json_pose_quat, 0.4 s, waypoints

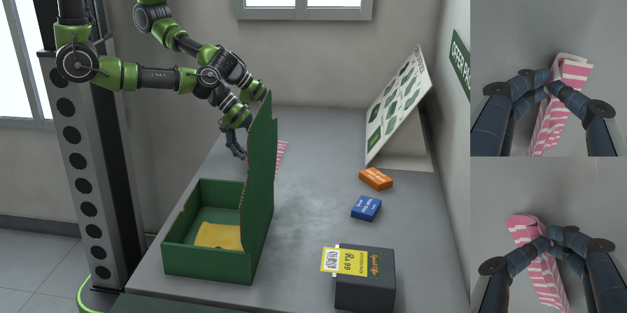R 425 -92 68, 19 -3 -98, -97 15 -19, 0, tips 0 -6 144, 12 5 146, -12 5 146. L 424 113 68, 18 3 -98, 97 17 18, 0, tips 0 6 145, 12 -6 147, -12 -5 147. Base. Camera 742 -1300 724, -24 85 -47, 97 25 -5
{"right": {"position": [0.425, -0.092, 0.068], "rotation": [0.063, -0.648, 0.756, -0.072], "gripper": 0.000, "thumb": [0.000, -0.006, 0.144], "index": [0.012, 0.005, 0.146], "middle": [-0.012, 0.005, 0.146]}, "left": {"position": [0.424, 0.113, 0.068], "rotation": [0.059, 0.642, 0.761, 0.070], "gripper": 0.000, "thumb": [0.000, 0.006, 0.145], "index": [0.012, -0.006, 0.147], "middle": [-0.012, -0.005, 0.147]}, "base": [0.000, 0.000, 0.000]}

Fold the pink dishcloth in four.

{"right": {"position": [0.337, -0.093, 0.025], "rotation": [0.118, -0.642, 0.746, -0.136], "thumb": [0.000, 0.015, 0.131], "index": [0.012, -0.012, 0.137], "middle": [-0.012, -0.014, 0.136]}, "left": {"position": [0.336, 0.113, 0.026], "rotation": [0.115, 0.637, 0.750, 0.138], "thumb": [0.000, -0.019, 0.131], "index": [0.012, 0.014, 0.136], "middle": [-0.012, 0.016, 0.136]}}
